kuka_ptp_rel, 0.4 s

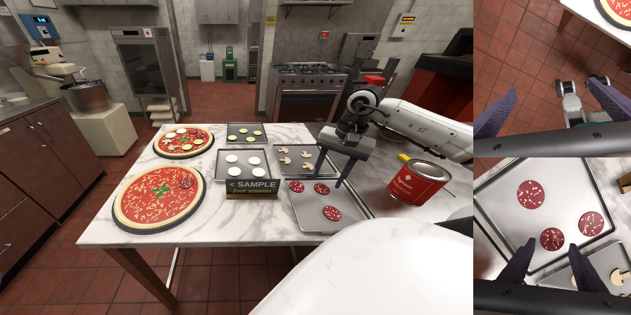R joints 112 109 -101 116 -92 102 -98, 269 -525 57, 1 0 -100, 97 25 1, 59. L joints 136 49 -111 114 123 -93 60, 368 213 211, 0 0 -100, 0 -100 0, 128. Torso joints 365. Base. Head -37 38. Camera 139 -52 447, 63 -48 -61, -61 -80 0

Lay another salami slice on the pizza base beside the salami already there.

R: PTP_REL {A1 -2.39, A2 0.68, A3 -3.10, A4 0.30, A5 -1.80, A6 -5.12, A7 -0.27}
